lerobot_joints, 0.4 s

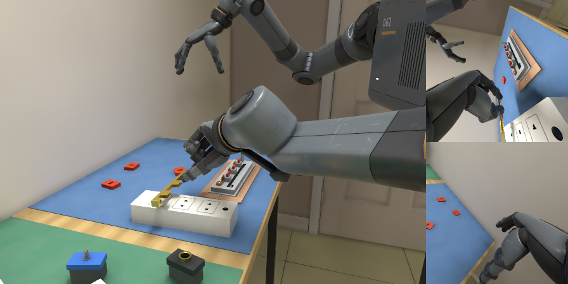R joints 24 60 -3 129 54 -97 41, 533 -288 228, 0 0 -100, 100 0 0, 96, tips 17 -13 122, 29 106 123, 6 107 125, -18 107 121. L joints 37 75 -67 130 15 -18 1, 515 74 65, 69 -12 -72, 1 99 -16, 3, tips 16 -32 123, 25 -60 124, 6 -44 69, -13 -40 61. Torso joints 587. Base. Camera 425 622 296, 8 -95 -30, -100 -8 -1
{"right_j1.pos": 24.3, "right_j2.pos": 60.5, "right_j3.pos": -2.8, "right_j4.pos": 129.2, "right_j5.pos": 54.3, "right_j6.pos": -96.9, "right_j7.pos": 41.0, "right_grip.pos": 100, "right_thumb_x.pos": 16.8, "right_thumb_y.pos": -12.7, "right_thumb_z.pos": 121.9, "right_index_x.pos": 29.1, "right_index_y.pos": 106.0, "right_index_z.pos": 123.5, "right_middle_x.pos": 5.6, "right_middle_y.pos": 107.0, "right_middle_z.pos": 124.6, "right_ring_x.pos": -18.0, "right_ring_y.pos": 106.8, "right_ring_z.pos": 121.1, "left_j1.pos": 36.7, "left_j2.pos": 74.8, "left_j3.pos": -67.1, "left_j4.pos": 130.5, "left_j5.pos": 15.0, "left_j6.pos": -17.6, "left_j7.pos": 1.4, "left_grip.pos": 3, "left_thumb_x.pos": 15.6, "left_thumb_y.pos": -32.4, "left_thumb_z.pos": 123.2, "left_index_x.pos": 24.7, "left_index_y.pos": -60.2, "left_index_z.pos": 124.4, "left_middle_x.pos": 5.6, "left_middle_y.pos": -44.1, "left_middle_z.pos": 69.3, "left_ring_x.pos": -13.2, "left_ring_y.pos": -40.0, "left_ring_z.pos": 60.8, "t1.pos": 586.6, "forward.pos": 0.0, "left.pos": 0.0, "turn_left.pos": 0.0}

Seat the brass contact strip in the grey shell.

{"right_j1.pos": 24.3, "right_j2.pos": 60.5, "right_j3.pos": -2.8, "right_j4.pos": 129.2, "right_j5.pos": 54.3, "right_j6.pos": -96.9, "right_j7.pos": 41.0, "right_grip.pos": 100, "right_thumb_x.pos": 16.8, "right_thumb_y.pos": -12.7, "right_thumb_z.pos": 121.9, "right_index_x.pos": 29.1, "right_index_y.pos": 105.9, "right_index_z.pos": 123.5, "right_middle_x.pos": 5.6, "right_middle_y.pos": 107.0, "right_middle_z.pos": 124.6, "right_ring_x.pos": -18.0, "right_ring_y.pos": 106.8, "right_ring_z.pos": 121.1, "left_j1.pos": 45.3, "left_j2.pos": 73.4, "left_j3.pos": -67.7, "left_j4.pos": 132.7, "left_j5.pos": 25.1, "left_j6.pos": -31.8, "left_j7.pos": 7.9, "left_grip.pos": 0, "left_thumb_x.pos": 17.8, "left_thumb_y.pos": -45.1, "left_thumb_z.pos": 119.7, "left_index_x.pos": 23.8, "left_index_y.pos": -48.5, "left_index_z.pos": 120.0, "left_middle_x.pos": 5.6, "left_middle_y.pos": -44.1, "left_middle_z.pos": 66.3, "left_ring_x.pos": -13.2, "left_ring_y.pos": -41.0, "left_ring_z.pos": 57.8, "t1.pos": 586.6, "forward.pos": 0.0, "left.pos": 0.0, "turn_left.pos": 0.0}
